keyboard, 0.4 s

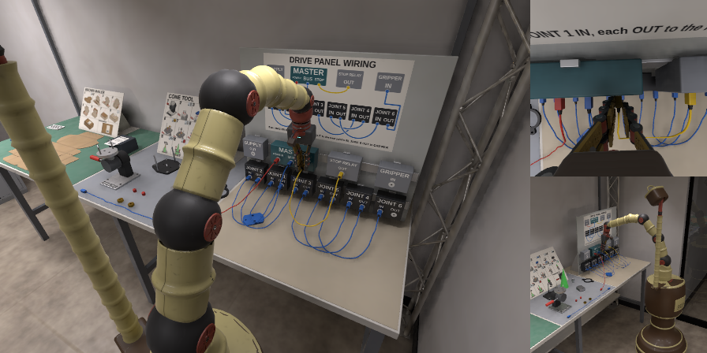R 131 532 912, 9 98 18, 89 0 -46, 13. Base. Camera 736, -1 54 84, 100 3 0

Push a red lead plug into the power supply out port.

> z12
